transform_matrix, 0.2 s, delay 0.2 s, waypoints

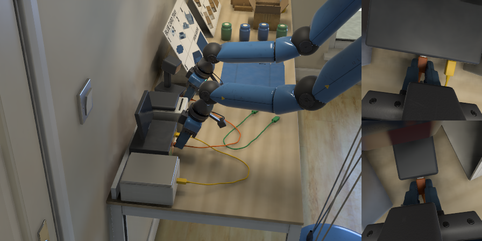R 675 -269 51, 40 -13 -91, -31 -95 0, 16. L 661 31 51, 42 -1 -91, -1 -100 1, 16. Base. Camera 452 1415 1069, 12 -82 -55, -99 -15 0
right matrix: 0.863 -0.309 0.400 0.675 -0.282 -0.951 -0.127 -0.269 0.420 -0.003 -0.907 0.051; gripper: 0.016
left matrix: 0.906 -0.009 0.424 0.661 -0.006 -1.000 -0.010 0.031 0.424 0.006 -0.906 0.051; gripper: 0.016
base: 0.000 0.000 0.000

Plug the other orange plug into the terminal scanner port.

right matrix: 0.861 -0.306 0.406 0.685 -0.278 -0.952 -0.128 -0.274 0.425 -0.003 -0.905 0.047; gripper: 0.000
left matrix: 0.905 -0.005 0.426 0.671 -0.003 -1.000 -0.006 0.031 0.426 0.004 -0.905 0.047; gripper: 0.000
base: 0.001 0.000 0.000
